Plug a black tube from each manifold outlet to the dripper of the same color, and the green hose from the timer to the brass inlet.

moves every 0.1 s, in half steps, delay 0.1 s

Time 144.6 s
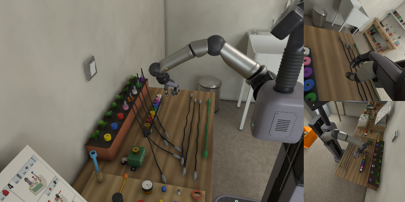C534 R522667517493599507595505529021t512522604i520556605m505556605r492533556e569592493

B500520500
B500535499
B499547499
B499556500
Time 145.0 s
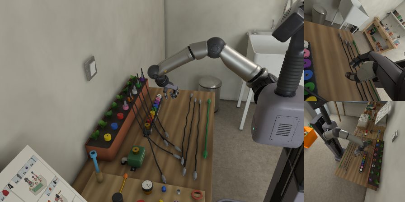C534 R519667505493599507595505529021t512522604i520556605m505556605r492533556e566592481

B499559500
B500558499
B500552499
B500543500
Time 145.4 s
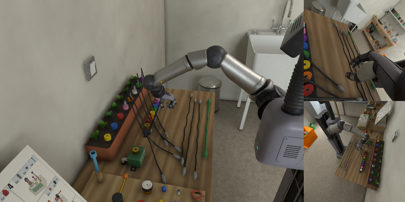C534 R513667480493599508596505529021t512522604i520556605m505556605r492533556e560592457

B500530500
B500515500
hold
hold
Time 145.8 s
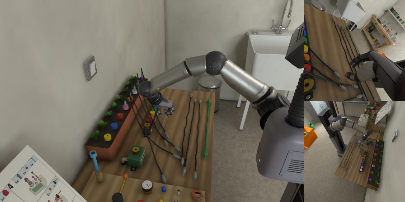C534 R511667472493599508596505529021t512522604i520556605m505556605r492533556e558592449

hold
hold
hold
hold
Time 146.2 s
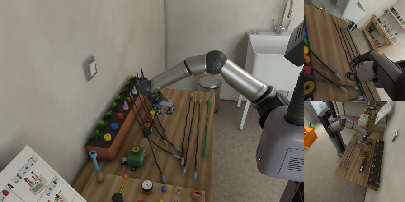C534 R511667473493599507596505529021t512522604i520556605m505556605r492533556e558592449

hold
R505522492496502498500
R507546484494504494500e489530521
R510572478489504490500
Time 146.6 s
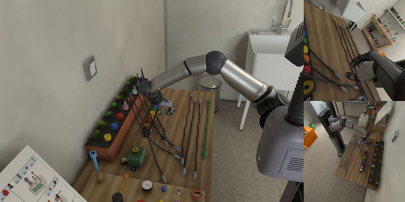C534 R511670472494600506596504528021t512522604i520556605m505556605r492533556e557594450

R512582477488504488500
R513576478488504491500
R509560480491504494500
R506536487
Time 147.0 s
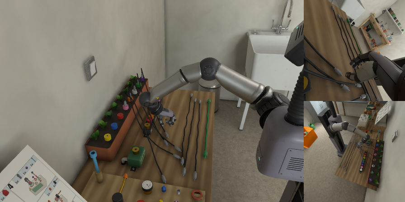C534 R513683469499600499597501526021t512522604i520556605m505556605r492533556e554602453

R505518492496502498500
hold
hold
hold
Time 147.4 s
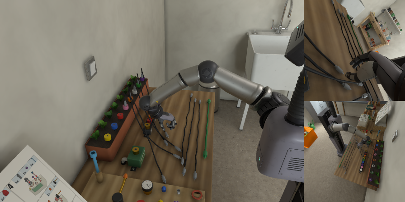C534 R514686468501600498597500525021t512522604i520556605m505556605r492533556e554603453

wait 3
R502498499
hold
hold
R499506505499498498500
R497516514496496498500
R495530522492494498500
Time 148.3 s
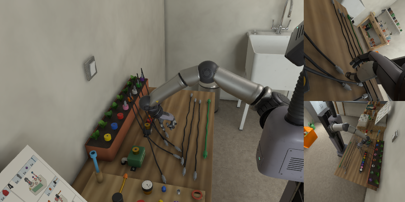C534 R513687469501600497597500526021t512522604i520556605m505556605r492533556e553605454

R493540527489494497500
R495544522490496499500
R497542514
R499534503497498499500
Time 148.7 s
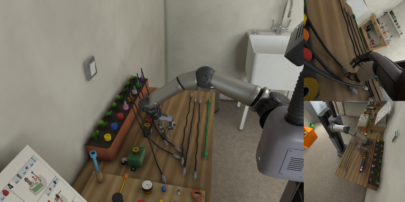C534 R512694473503600491596500528021t512522604i520556605m505556605r492533556e552612456

R502526499
R501514497
R501506497
hold
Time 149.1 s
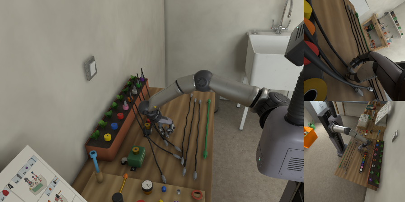C534 R512697473503600491596500529021t512522604i520556605m505556605r492533556e551615456

hold
hold
R502500496
R504500495
R504500495
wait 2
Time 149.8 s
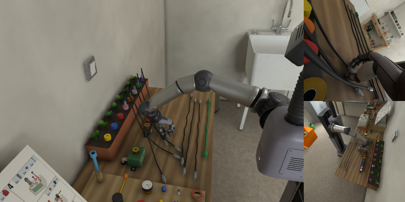C534 R513697472503600491596500529021t512522604i520556605m505556605r492533556e551615456

hold
R501500497t500505500i500496500m500495500
hold
Rt500505500i500495500m500494500
Rt500504500i500495500m500494500
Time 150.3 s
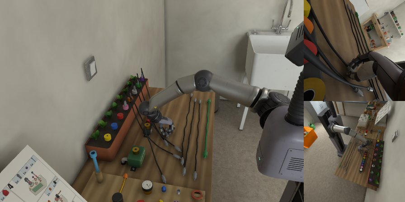C534 R513697472503600491596500529013t513527604i520553605m505551606r492533556e551615456

Rt500504500i500495500m500494500
Rt500499500i500494500m500500499
Ri500494500
Rt500503499i500497499m500497499
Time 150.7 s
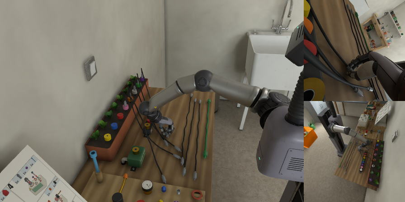C534 R513697472503600491596500529010t513526605i521548606m506550605r492533556e551615456

Rt501513497i499496498m499493498r500500499
Rt502520493i498493496m499490496r500500497
Rt503524491i497491496m499488495
Ri498490496r500500497
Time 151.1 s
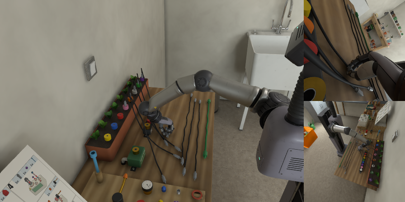C534 R513697472503600491596500529006t512529604i520547605m505548605r492534553e551615456

hold
Ri498490496r500500498
Rm499488494r500500498
hold
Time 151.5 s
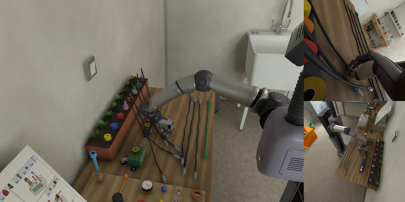C534 R513697472503600491596500529006t513529605i520547605m505548606r492534551e551615456

R503490501502500503500r500500498
R504470502506500506500
R505440511516500514500
R508408521523498523500r500501499
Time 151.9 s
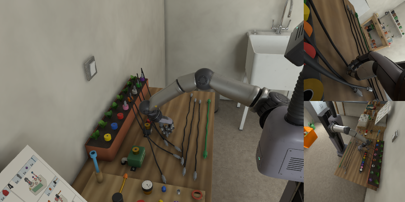C534 R513694473500600494596502529006t513529605i520547605m504547605r492534549e553610456

R513392532533494531500
R516392546537490538500
R518402557542486542500r500501499
R519416566544482546500
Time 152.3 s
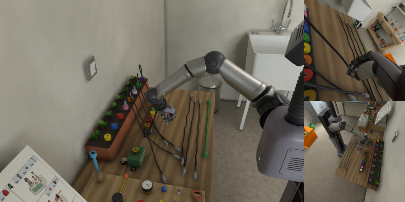C534 R514677481480597513592515535006t513529605i520547605m504547605r492535548e563591457

R519428570545478547500
R519440570544474546500r499501499
R519452573544470546500
R519464577545468543500
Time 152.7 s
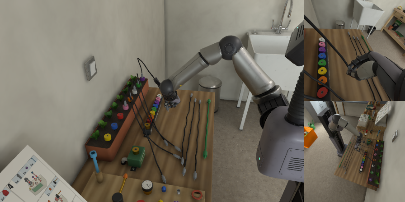C534 R516666494452582532581527553006t513529605i520547605m504547605r491536547e575578454

R519476577543468540500
R519490573538468535500e488486449
R518500568535470530500
R518512568534468529500
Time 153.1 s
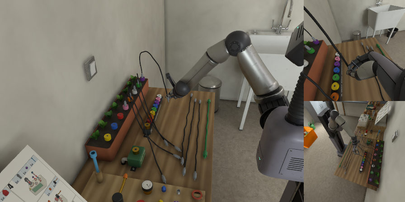C534 R519662508430560538563527573006t513529605i520547605m504547605r491536547e575575447

R516522572532468530500
R510530578534464533500
R502536583540460534500
R483540580542458535500
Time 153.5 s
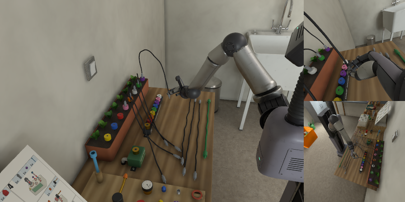C534 R520666521415540533544520588006t513529605i520547605m504547605r491536547e580583465

R458546573544458534500
R437546557540462532500
R422546541537470527500e458626542
R427542523530480519500
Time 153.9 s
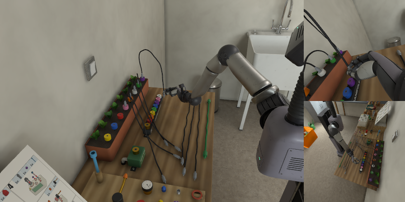C534 R512674531404518520521504598006t513529605i520547605m504547605r491536547e578603480

R445538510524490513500
R466528502517496508500
R486516499509498504500
R495506499
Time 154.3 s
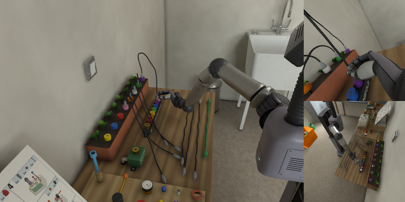C534 R504679533402510517517495598006t513529605i520547605m504547605r491536547e572615480

hold
hold
hold
hold
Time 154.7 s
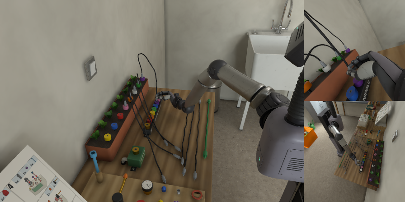C534 R504680533402510517516494598006t513529605i520547605m504547605r491536547e572615480

hold
hold
hold
R501498497509502495500
R500502496514502489500
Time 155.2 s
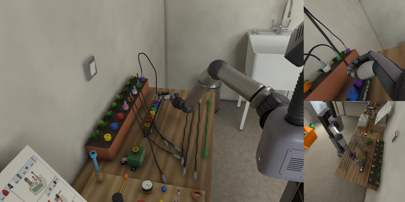C534 R504680533402511517516493598006t513529605i520547605m504547605r491536547e572615480

R500504496
R500506496
R501506497503500498500
R501508497
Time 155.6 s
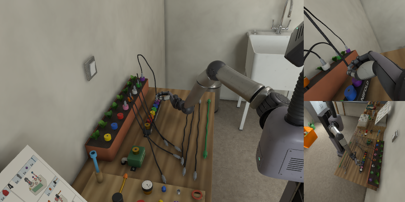C534 R504681532403514518517487598006t513529605i520547605m504547605r491536547e570616479

R501510497
R501510497
R500514496
R500516496
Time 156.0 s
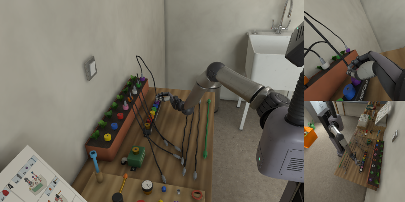C534 R504682532403513519517486598005t514529605i520548605m504547605r491536547e570618479

hold
hold
hold
hold
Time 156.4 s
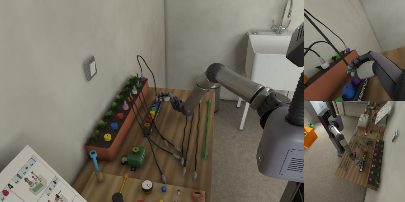C534 R504682532403513519517486598005t514530605i520548605m504548606r491536547e569618479

hold
hold
R497516495
R498520492
R498522492
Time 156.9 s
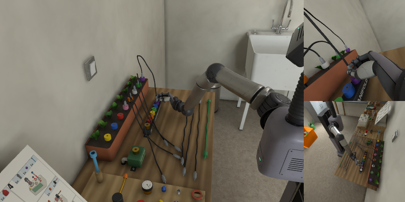C534 R504683532403513519517486598005t514530605i520549606m504548606r491536547e569619479

R498524492
R498528492
R498530492
hold
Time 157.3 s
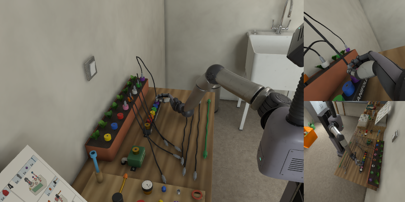C534 R504684532403512519517485597005t516533604i521551606m504550606r491536547e569620479

hold
R497518495
R498510497
R497504499
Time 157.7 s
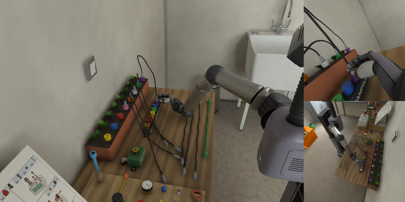C534 R504684532403512519517485597005t516534604i522552606m504551606r491536547e569620479

R498500501
R499498498
R499498498
hold
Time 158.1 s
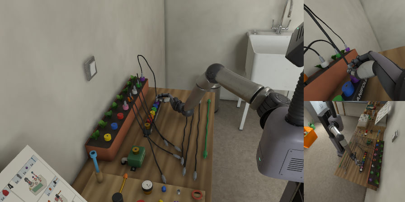C534 R504684532403514519517486598005t515533604i521551606m504550606r491536547e569619479

hold
hold
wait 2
R500498500t500516493i498488495m501488494r500500501
R501496502496502498500t499506497i499495498m501495497r501499504
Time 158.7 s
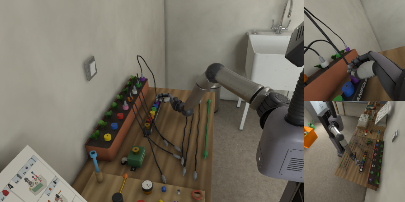C534 R504683532403514519517486598005t515532604i521551606m504550606r491536547e569618479

R499490503489512486500t498495500i499503499m501504499r501498506
R498484501481526472500t498492500i500506499m501507499r500500506
R496480498473536460500t498492500i500507500m501508500r500499505
R494480494470540455500t498494500i500504500m500504500
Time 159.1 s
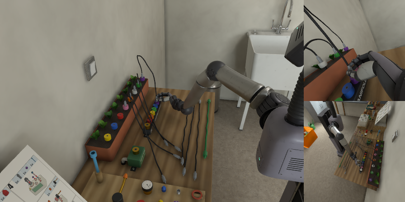C534 R504682533406524526524491597016t513525604i520554605m505554605r492535553e569611477

R496480493469540453500t499497500
R496480493467540454500t500500501
R492478495469540456500t500501500
R490478495469540456500e469480453
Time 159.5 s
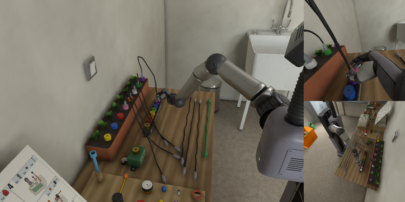C534 R504680533424553539545498589023t512521605i520556605m505557605r492534555e564601467

R487478494469540456500
R491484494467538457500
R498492492473526467500
hold
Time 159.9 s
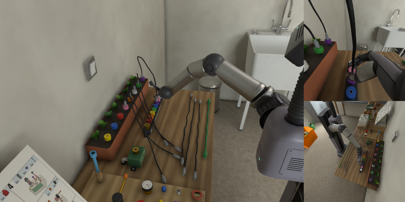C534 R502678533449575542563500577021t512522604i520556605m505557605r492534555e562602465

hold
R502498496499502498500
hold
hold
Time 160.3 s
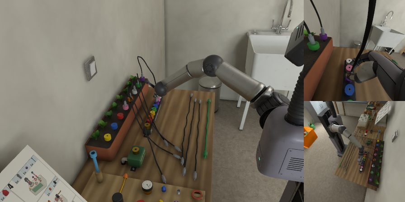C534 R503678533455580540566500575021t512522604i520556605m505557605r492534555e562603465

R503498498t500504500i500496500m500496500
R504498495
R504498495t500504500m500495500
Rt500504500i500496500m500495500
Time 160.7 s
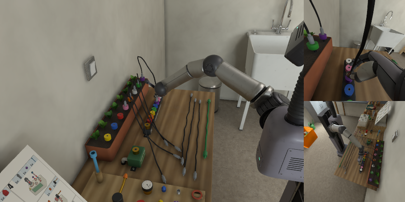C534 R503678532455580540566500575014t512526604i520553605m505553605r492534555e562603465

Rt500504500m500495500
Rt500504500i500496500m500495500
Rt500504500i500496500m500495500
Rt500504500i500496500m500495500
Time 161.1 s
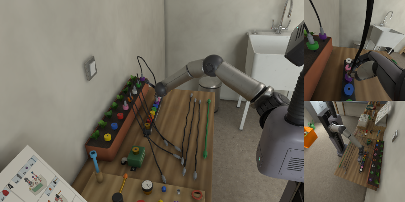C534 R503678532455580540566500575005t512530604i520548605m505547605r492534555e562603465

Rt500505500i500496500m501500500
Rt500506500i500495500m500500499
Rt500506500i500495500
Rt500507499i499495499
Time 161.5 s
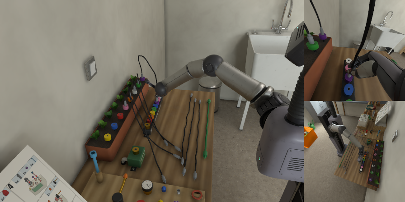C534 R503678532455580540566500575001t513533606i521544606m505548606r492534555e562603465

Rt500502499i499494498
Rt500509497i498496498m500496498
Rt500512496i498495498m500495498r500500498
hold
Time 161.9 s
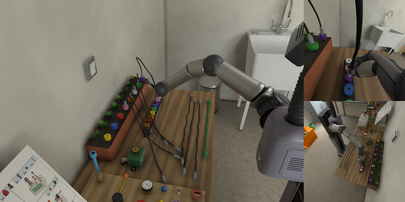C534 R503678532455580540566500575000t513533605i521543605m506547605r492534555e562603465

Rr500500497
hold
R499506498r500501498
R499512498
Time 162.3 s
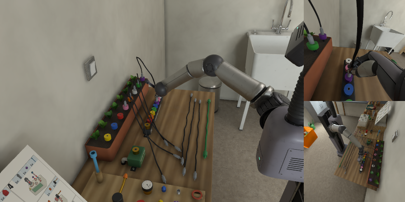C534 R503678532455580540566500575000t513534605i521543606m506547606r492534552e562603465

R497518499
R497524499
R497524499
hold
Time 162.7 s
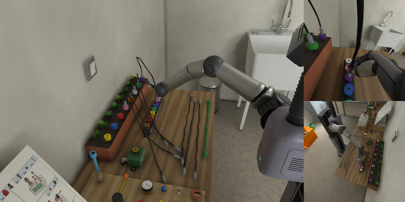C534 R503678532454579541566500575000t514534605i521543606m506548606r492535551e561604465

hold
hold
hold
hold
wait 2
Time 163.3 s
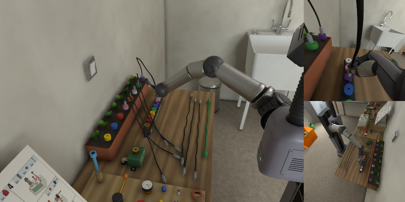C534 R503679532454579541566499575000t515534605i521544606m506549606r492535551e561604465

hold
R493524497
R490530495
R490534495
R491538496
R492536498496500498500
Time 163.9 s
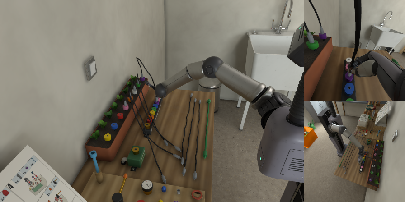C534 R503679532454579542567499575000t515535605i521544606m506550606r492535551e560605465

hold
R493522500
R496514500t499512495i498494498m499491497r500500498
R496512500
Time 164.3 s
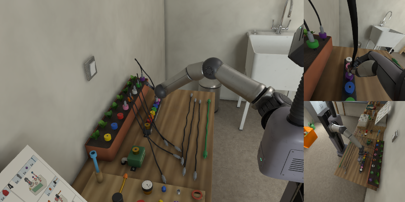C534 R503680531455579541567499575000t515535605i521543605m506550606r492535551e560605465

Rt499514495m499490497
Rt499516494i497493497r500501498
Rt500517493m498490496
hold
